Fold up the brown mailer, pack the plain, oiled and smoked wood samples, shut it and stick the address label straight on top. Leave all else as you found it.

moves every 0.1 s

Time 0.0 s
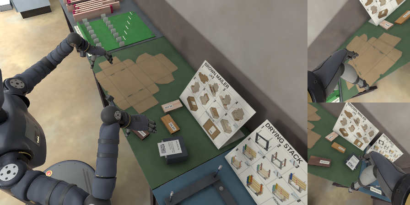C552 R483715375500600500592500538096t515488623i521606624m504606625r487607622l472604602e451703293 L420728496500600500408500462096t515512623i521394624m504394625r487393622l472396602e338731500

hold
R500497500 L500497500
R500491500e500491500 L500491500e500491500
R500483500e500482500 L500483500e499482500
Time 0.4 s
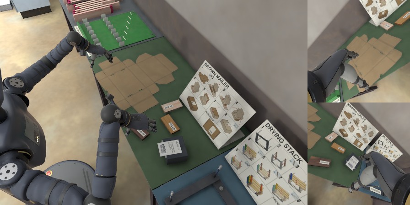C552 R483712375500600500592500538096t515488623i521606624m504606625r487607622l472604602e451701293 L421725496500600500408500462096t515512623i521394624m504394625r487393622l472396602e339729500

R499476500e500477500 L499477500e500478500
R499474499e500477501 L499474499e503477500
R500476500e500478501 L500475500e502478500
R500479500e500479500 L500479500e500478500
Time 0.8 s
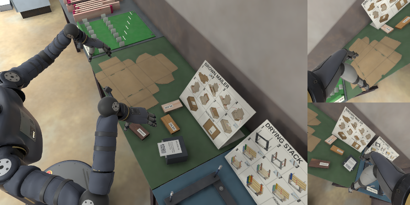C552 R483702375500600500592500538096t515488623i521606624m504606625r487607622l472604602e451691294 L420715496500600500408500462096t515512623i521394624m504394625r487393622l472396602e339719500

R500482500e500480499 L500482500e498480500
R500488500e499484498 L500487500e496484500
R500495500
hold
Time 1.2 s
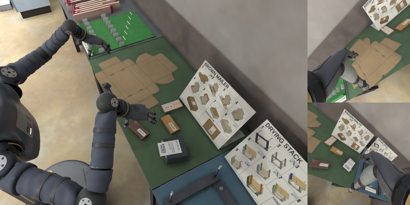C552 R483697375500600500592500538096t515488623i521606624m504606625r487607622l472604602e451684293 L420709496500600500408500462096t515512623i521394624m504394625r487393622l472396602e338713500

hold
hold
hold
B500500501
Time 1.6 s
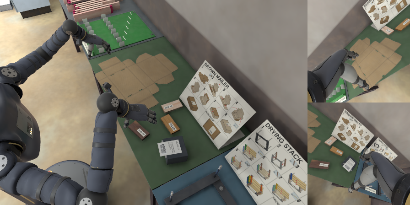C552 R483697375500600500592500538096t515488623i521606624m504606625r487607622l472604602e451684293 L421709496500600500408500462096t515512623i521394624m504394625r487393622l472396602e338713500

B498500506
B494500515
L499500500 B490500525
R497499501 B487500534
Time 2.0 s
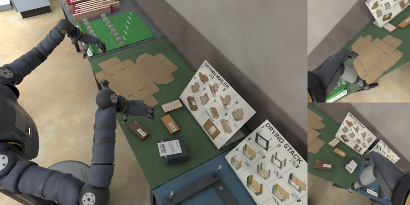C552 R479697382500600500590500543096t515488623i521606624m504606625r487607622l472604602e452684297 L411710499500600500410500457096t515512623i521394624m504394625r487393622l472396602e331713499

L496499501 B484499542
B481499549
B478499555
R499499500 B476499561
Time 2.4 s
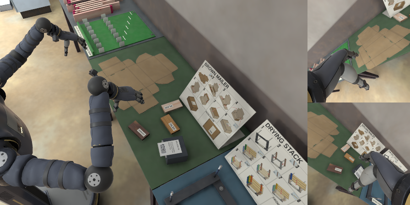C552 R467697401500600500582500557096t515488623i521606624m504606625r487607622l472604602e453684312 L380710506500600500418500443096t515512623i521394624m504394625r487393622l472396602e303713494

B474498568
B472498573
L498500500 B471498574
R499499500 B470498576
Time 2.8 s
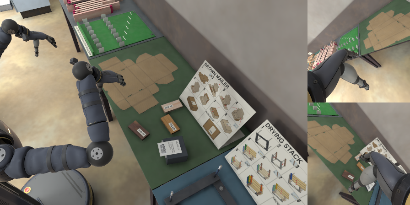C552 R443697424500600500567500574096t515488623i521606624m504606625r487607622l472604602e451684333 L335710506500600500433500426096t515512623i521394624m504394625r487393622l472396602e264713478

B469498579
B469497579
B470497578
B470498575
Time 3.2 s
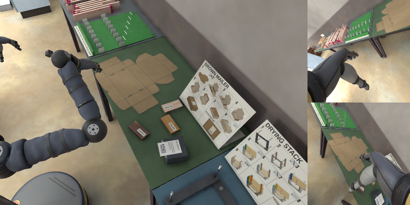C552 R413697442500600500547500588096t515488623i521606624m504606625r487607622l472604602e443684357 L288710495500600500453500412096t515512623i521394624m504394625r487393622l472396602e226713450

B471498571
B473498569
B475498565
R501500500 B477498559
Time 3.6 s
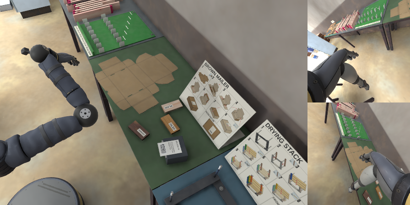C552 R385697451500600500528500596096t515488623i521606624m504606625r487607622l472604602e431684374 L251710477500600500472500404096t515512623i521394624m504394625r487393622l472396602e200713419

L501500501 B480498552
B483499544
R502501500 B486499535
L503500500 B489499528
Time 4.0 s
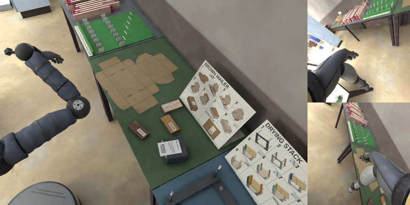C552 R367697453500600500515500599096t515488623i521606624m504606625r487607622l472604602e422684384 L231709462500600500485500401096t515512623i521394624m504394625r487393622l472396602e186713396

L502500501 B492499521
R501500500 L501500501 B496499512
R502500500 L501500501 B500499504
B507499502
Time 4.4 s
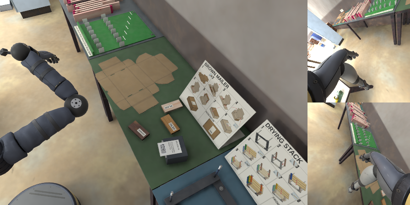C552 R364697453500600500512500599096t515488623i521606624m504606625r487607622l472604602e419684386 L228709459500600500488500401096t515512623i521394624m504394625r487393622l472396602e183713389

B516499504
B524499507
B532500511
B540500514
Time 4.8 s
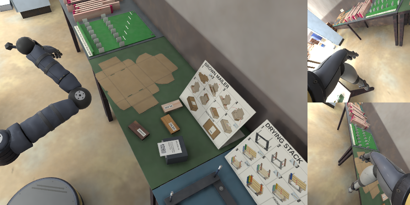C552 R365697463500600500512500599096t515488623i521606624m504606625r487607622l472604602e420684396 L229709468500600500488500401096t515512623i521394624m504394625r487393622l472396602e184713399

B546500514
B552501514
B558501515
B562501514
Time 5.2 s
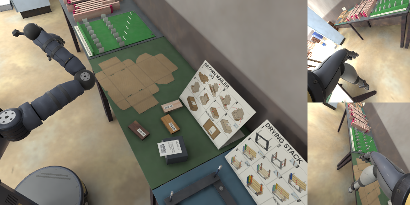C552 R362697492500600500508500600096t515488623i521606624m504606625r487607622l472604602e420684423 L226709491500600500492500400096t515512623i521394624m504394625r487393622l472396602e185713418

B565501514
B567501515
B569502514
B569502514
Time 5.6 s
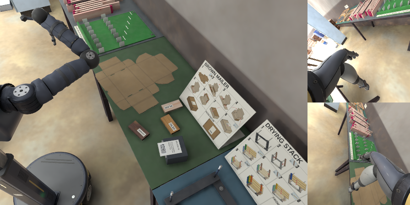C552 R359697520500600500505500600096t515488623i521606624m504606625r487607622l472604602e420684457 L223709515500600500495500400096t515512623i521394624m504394625r487393622l472396602e184713443

B568502513
B566502511
B563501510
B559501508
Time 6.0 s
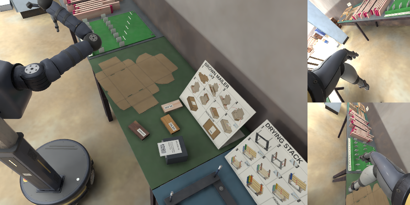C552 R354697555500600500501500600096t515488623i521606624m504606625r487607622l472604602e417684491 L219710545500600500499500400096t515512623i521394624m504394625r487393622l472396602e183713468

B554501509
B548501508
B541501506
B534501505
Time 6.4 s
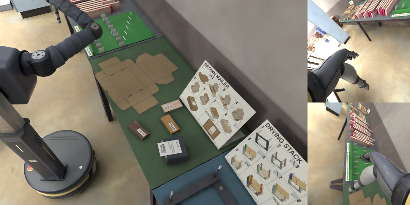C552 R350697577500600500498500600096t515488623i521606624m504606625r487607622l472604602e415684515 L215710563500600500502500400096t515512623i521394624m504394625r487393622l472396602e181713486

B527501503
B519501501
B510501500
B503501498
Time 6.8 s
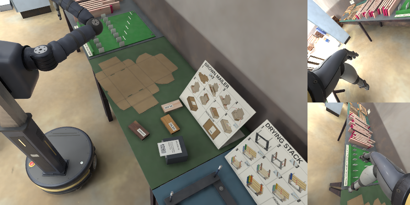C552 R349697585500600500497500600096t515488623i521606624m504606625r487607622l472604602e414684525 L214710570500600500503500400096t515512623i521394624m504394625r487393622l472396602e181713494

B500501492
B499501484
B500501475
R502501501 L502500502 B500501466
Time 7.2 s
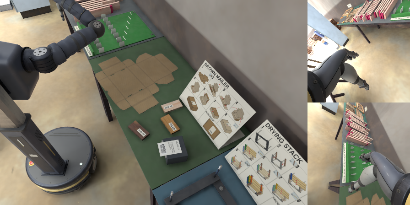C552 R357697581500600500503500600096t515488623i521606624m504606625r487607622l472604602e418684520 L222709574500600500497500400096t515512623i521394624m504394625r487393622l472396602e183713499

B500501458
B500501450
L501499499 B500501444
R501500499 B500501438
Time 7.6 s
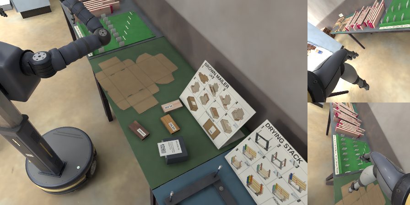C552 R379697571500600500519500598096t515488623i521606624m504606625r487607622l472604602e429684502 L244709586500600500481500402096t515512623i521394624m504394625r487393622l472396602e193713518

L501500500 B500501433
B500501428
B501501424
B501501422
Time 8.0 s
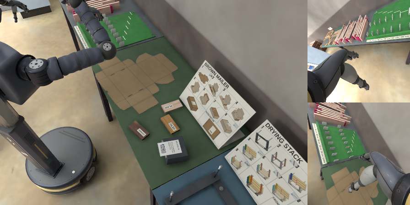C552 R407697551500600500541500591096t515488623i521606624m504606625r487607622l472604602e439684474 L279709596500600500459500409096t515512623i521394624m504394625r487393622l472396602e213713541

R500499499 B500501420
B500501420
L500499499 B501501421
B501501423
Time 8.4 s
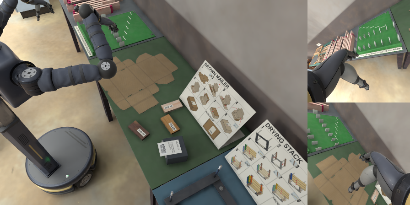C552 R430697523500600500562500578096t515488623i521606624m504606625r487607622l472604602e443684440 L317709598500600500438500422096t515512623i521394624m504394625r487393622l472396602e240713560

B501501425
R500500500 B501501428
B501501433
B501501439
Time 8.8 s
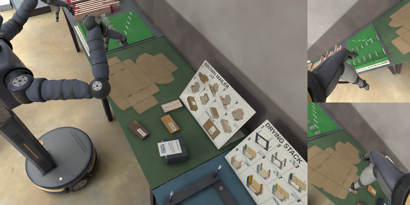C552 R444697497500600500576500565096t515488623i521606624m504606625r487607622l472604602e439684410 L348709593500600500424500435096t515512623i521394624m504394625r487393622l472396602e268713572

L499500500 B501501445
R499500501 B501501452
B501501459
B500501468
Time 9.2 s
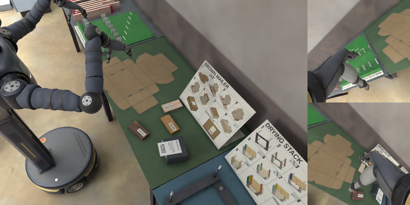C552 R451697474500600500586500552096t515488623i521606624m504606625r487607622l472604602e433684390 L372709584500600500414500449096t515512623i521394624m504394625r487393622l472396602e289713577

R499500501 L498500500 B500501476
B501501486
R499499502 L498500502 B501501494
hold
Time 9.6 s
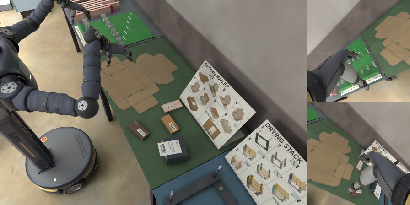C552 R452697469500600500588500548096t515488623i521606624m504606625r487607622l472604602e430684384 L377709582500600500412500452096t515512623i521394624m504394625r487393622l472396602e295713577

hold
hold
hold
B500500500
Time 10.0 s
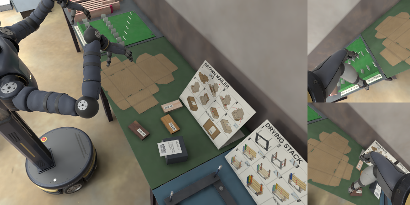C552 R452697469500600500588500548096t515488623i521606624m504606625r487607622l472604602e430684384 L377709582500600500412500452096t515512623i521394624m504394625r487393622l472396602e295713577

R499502502501501501500
R496506504503502504500
R493510507505502507500
R491513510508504510500
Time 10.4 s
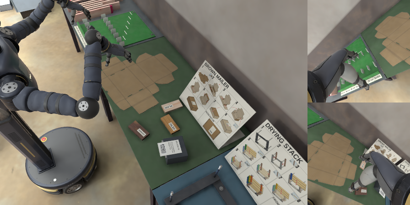C552 R450700472492600506589504546096t515488623i521606624m504606625r487607622l472604602e430686384 L377709582500600500412500452096t515512623i521394624m504394625r487393622l472396602e295713577

R488516512510506514500
R484519515511507518500
R481521517512509521500
R479522517513512524500
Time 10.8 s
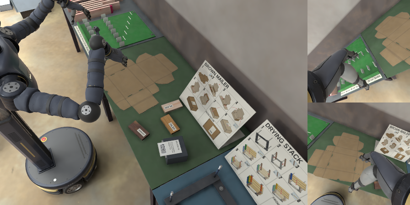C552 R441708479466591525590523536096t515488623i521606624m504606625r487607622l472604602e430694385 L377709582500600500412500452096t515512623i521394624m504394625r487393622l472396602e295713577

R477522518513514528500
R475520518513516532500
R475519517512518536500
R475517516511520539500
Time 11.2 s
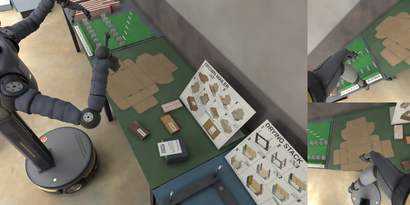C552 R429716488437558553575562522096t515488623i521606624m504606625r487607622l472604602e428706385 L377709582500600500412500452096t515512623i521394624m504394625r487393622l472396602e295713577

R476515515509522542500
R478513513507523545500e486535496
R482512510504524549500e484536496
R485511507502524551500e482534494
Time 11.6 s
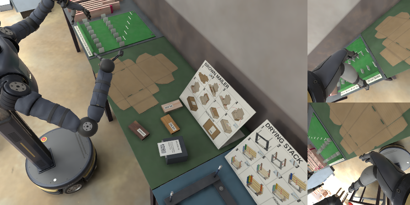C552 R420720495439505579521597510096t515488623i521606624m504606625r487607622l472604602e422721383 L377710582500600500412500452096t515512623i521394624m504394625r487393622l472396602e295713577

R490511504500523553500e479533491
R494511501497522555500e477532491
R497513499495521556500e475531490
R499515496495519557500e473529489
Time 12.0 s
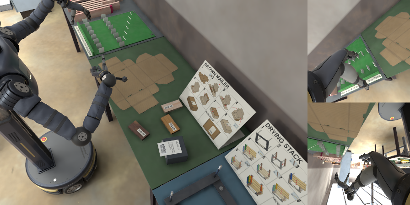C552 R419724496481474595443582511096t515488623i521606624m504606625r487607622l472604602e412735378 L377709582500600500412500452096t515512623i521394624m504394625r487393622l472396602e295713577

R502517493494517557500e472526487
R504519490493515556500e472523487
R505520488494513555500e471521487
R505521487494512553500e470518487
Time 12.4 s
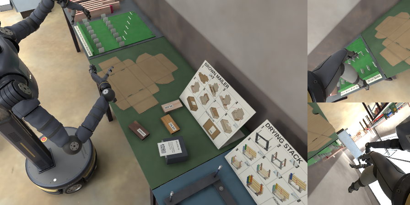C552 R423733491522487597404513524096t515488623i521606624m504606625r487607622l472604602e399745372 L377709582500600500412500452096t515512623i521394624m504394625r487393622l472396602e295713577

R505522486495510551500e471515488
R504522485497509548500e472513488
R504521484497508545500e473511488
R504520484498506541500e475509489
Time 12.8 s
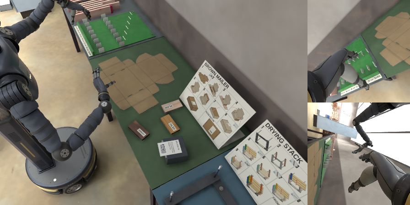C552 R426743484534515593423448537096t515488623i521606624m504606625r487607622l472604602e387751367 L377709582500600500412500452096t515512623i521394624m504394625r487393622l472396602e295713577

R503518485499506537500e478507490
R502517486500505533500e480505491
R502514487501504528500e483503492
R502512489500504522500e486502494
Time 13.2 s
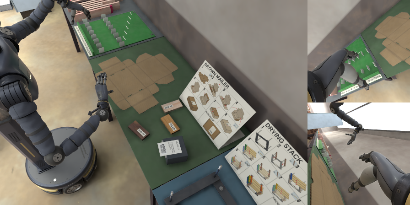C552 R427751478529531590458419541096t515488623i521606624m504606625r487607622l472604602e378753363 L377709582500600500412500452096t515512623i521394624m504394625r487393622l472396602e295713577

R501510492500503517500
R500506494501502512500
R500504496500501507500
hold
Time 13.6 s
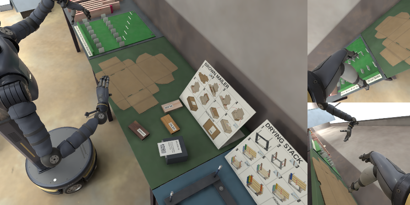C552 R427754475526535590473413542096t515488623i521606624m504606625r487607622l472604602e375754361 L377709582500600500412500452096t515512623i521394624m504394625r487393622l472396602e295713577

R500500500500500500500
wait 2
R491513487503503505500t500503501i500497501m500497500r500497500l500498501 L512516497501502501500t500497501i500503501m500503500r500503500l500502501
R483526474506505511500t500511501i500489501m500488500r500488500l500491504 L523532493501503501500t500492501i500508501m500505500r500507500l500505503
R482533471508502513500t500512501i500489501m500488500r500488500 L527538491501503501500t500488503i500506502m500503501l500504502
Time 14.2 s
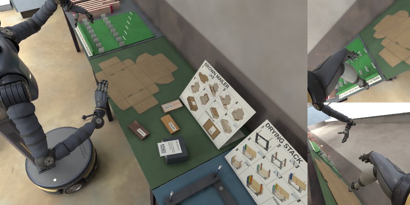C552 R423760470527534590482410539094t515492624i521600626m504602625r488602622l472601604e366755359 L382717581499600501411499454096t515508624i521399625m504397625r488397622l472398604e297716576

R485536475509497513500t500512500i500489500m500488500r500489500 L528538491502504501500t500497500i500503500m500503500r500502500l500499500
R487539480507492512500t500511500i500489500m500488500r500488500l501492503 L528538492502504501500t500498500i500503500m500504500r500504500l500503502
R489539486504488510500t500512500i500489500m500488500r500488500l501485503 L528538493501504501500t500500499r500504500l500502501
R491537492500486509500t500513500i500489500m500488500r500488500l500481502e515503510 L528538492501504501500t500499500m500500499
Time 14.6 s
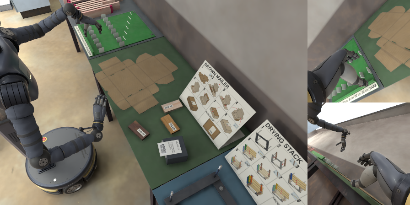C552 R416776461512528595495404528062t515508625i521585626m504585625r488585622l473588609e361757360 L394733578497600503409498459085t515503625i521404626m504401625r488402622l472402606e303723572

R493533497497487508500t500511500i500489500m500488500r500488500l500486501 L527538492502503500500t500482501i500508501m500505500
R496519500497492505500t500510500i500488500m500488500r500488500l500489500 L526537492502503500500t500500499i500500499m500503500
R499506500t500509500i500489500m500493500r500493500l500495500 L527537492501504501500t500491500i500503500m500504500
Rt500508500i500494500m500495500r500495500l500496500 L527537492501504501500t500509499i500496499m499500500
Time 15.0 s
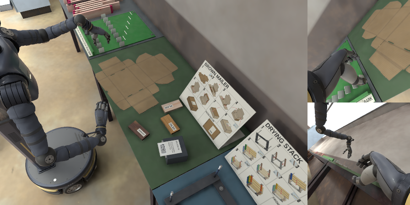C552 R414785460497531595499405531034t515521625i521571626m504571625r488571622l472571609e366758363 L406750574495600505407497465075t515496625i521407626m504405625r488403622l472403606e311730567

Rt500503500i500497500m500496500r500497500 L527537492502504501500m500499500
Rt500502499i500497499m500499499 L527537492502504500500m500499500
Rt501510497i500493498m500497499 L527537492502503500500
Rt500501500i501500500m500499500 L527538492502503501500
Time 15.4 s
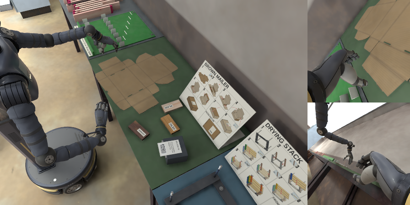C552 R414785460497531595499405531023t515528623i521565625m504568625r488568622l472570609e366758363 L418767571494600508405497470083t515502625i521404625m504404625r488403622l472403606e320735561

Ri500502501 L525534492501503501500
L515521495501502500500
hold
hold
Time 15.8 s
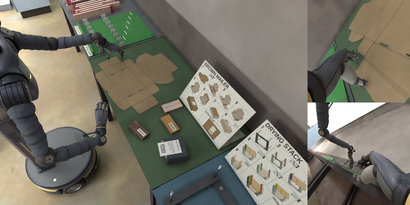C552 R414785460498531595499405531025t515527624i521567626m504567625r488568622l472570609e366758363 L426777569493599509404496473083t515502624i521404625m504404625r488403622l472403606e326737556

L499499500
L500501500
L501507500
L500513500
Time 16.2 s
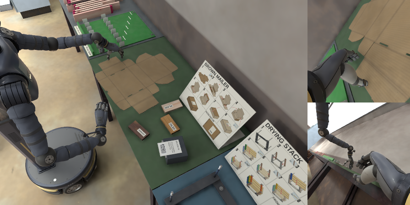C552 R414785460498531595499405531025t515526624i521567626m504567625r488568622l472570609e366758363 L426778569493599510404496473083t515502624i521404625m504404625r488403622l472403606e326737556

L499513500
L499510500
L500507500
L500509500
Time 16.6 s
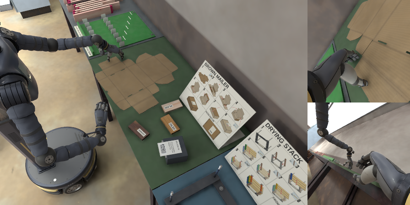C552 R414785460498531595499405531025t515526624i521567626m504567625r488568622l472570609e366758363 L425782569495599510404497473083t515502624i520405625m504404625r488403622l472403606e325739555

L500509500
hold
Li501498500
Li502497500
hold
L497508496
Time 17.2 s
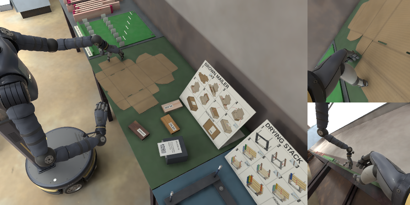C552 R414785460498531595498405531025t515526624i521567626m504567625r488568622l472570609e366758363 L426782569495599510404498473083t515503624i520406625m504404625r488403622l472403606e325739555

L495506492
L490506489499499502500i502499500
L484505486499497501500t503500500
L479505484499495501500i501503501
